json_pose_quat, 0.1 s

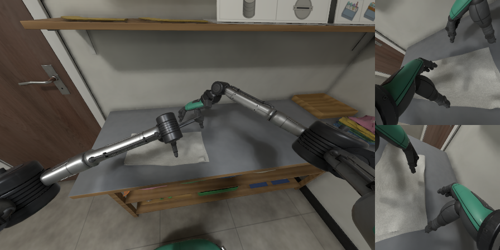R 606 -107 869, -6 4 -100, 54 84 0, 96, tips 15 -13 123, 21 102 125, 4 107 125, -12 107 122, -28 104 102. L 489 1 867, 2 -7 -100, -94 -35 1, 96, tips 15 13 123, 21 -106 124, 4 -107 125, -13 -107 122, -28 -104 102. Base. Head -9 34. Camera 151 -13 1282, 72 -12 -68, -15 -99 2
{"right": {"position": [0.606, -0.107, 0.869], "rotation": [0.037, -0.281, -0.959, -0.012], "gripper": 0.096, "thumb": [0.015, -0.013, 0.123], "index": [0.021, 0.102, 0.125], "middle": [0.004, 0.107, 0.125], "ring": [-0.012, 0.107, 0.122], "little": [-0.028, 0.104, 0.102]}, "left": {"position": [0.489, 0.001, 0.867], "rotation": [0.025, 0.820, -0.571, 0.030], "gripper": 0.096, "thumb": [0.015, 0.013, 0.123], "index": [0.021, -0.106, 0.124], "middle": [0.004, -0.107, 0.125], "ring": [-0.013, -0.107, 0.122], "little": [-0.028, -0.104, 0.102]}, "base": [0.000, 0.000, 0.000], "head": [-0.151, 0.600]}

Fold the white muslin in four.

{"right": {"position": [0.610, -0.108, 0.869], "rotation": [0.036, -0.268, -0.963, -0.012], "index": [0.021, 0.106, 0.124]}, "left": {"position": [0.487, -0.004, 0.866], "rotation": [0.028, 0.824, -0.566, 0.030], "thumb": [0.016, 0.012, 0.123], "middle": [0.004, -0.106, 0.125], "little": [-0.028, -0.105, 0.102]}, "head": [-0.154, 0.600]}
